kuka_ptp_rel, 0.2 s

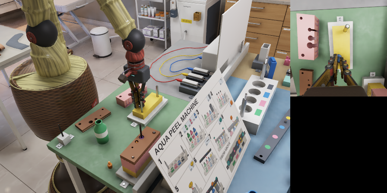R joints 14 8 34 106 0 32 -83, 485 -110 945, 0 0 -100, 94 -35 0, 6. Torso joints 264. Base. Camera 743 -865 1569, -24 77 -60, 97 24 -7

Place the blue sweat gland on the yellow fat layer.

PTP_REL {A1 -0.10, A2 0.00, A3 0.00, A4 0.01, A5 0.00, A6 0.00, A7 0.10}
GRIP(16.4)
